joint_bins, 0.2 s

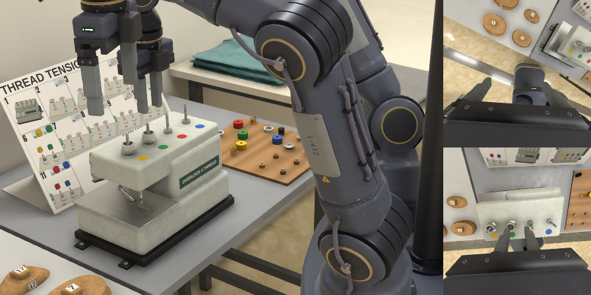R joints -20 32 0 71 -19 84 43, 516 -118 265, 0 0 -100, -34 -94 0, 31. L joints -16 14 4 62 -21 110 14, 424 223 430, 0 0 -100, 0 -100 0, 110. Torso joints 400. Base. Camera -12 1118 808, 27 -86 -43, -96 -28 -3

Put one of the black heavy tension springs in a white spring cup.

144 120 124 129 128 129 107 62 128 128 128 128 128 128 128 255 128 128 128 128
